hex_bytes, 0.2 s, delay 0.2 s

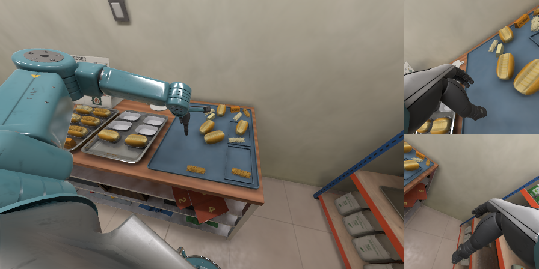R 460 224 97, 0 100 0, 52 0 85, 96, tips 15 -12 123, 21 106 124, 4 106 125. L -76 388 455, 0 100 0, 23 0 -97, 66, tips 15 -6 124, 21 -87 125, 4 -87 125. Base. Head 32 44. Camera 495, 0 69 72, 100 0 0

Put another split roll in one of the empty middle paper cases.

8008008008008008000008008008008008008008008008009D58898768007F27584DF800800800800800800800800800800800800800800
